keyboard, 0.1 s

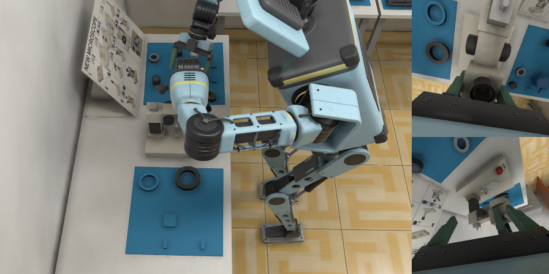R -54 1368 1164, -28 76 -58, 90 0 -43, 110. L -52 1411 1030, -4 100 0, 2 0 100, 58. Base. Camera 1585, 1 84 55, 100 -1 0

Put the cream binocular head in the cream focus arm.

L> f1 z18
